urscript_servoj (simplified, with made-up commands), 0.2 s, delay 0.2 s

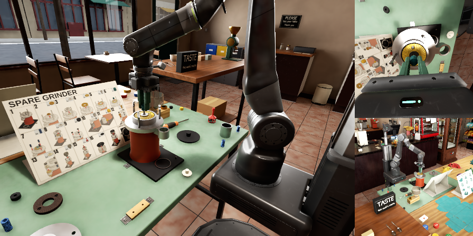R joints -29 25 92 0 64 118, 474 153 232, 0 0 -100, -100 -1 0, 20. Torso joints 407. Base. Camera -53 606 515, 56 -71 -43, -77 -64 5
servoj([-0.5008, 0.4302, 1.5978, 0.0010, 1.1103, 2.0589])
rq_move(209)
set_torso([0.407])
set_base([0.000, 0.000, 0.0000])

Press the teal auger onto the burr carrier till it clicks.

servoj([-0.5013, 0.4488, 1.6127, 0.0011, 1.0768, 2.0593])
rq_move(254)
set_base([0.000, 0.000, 0.0002])
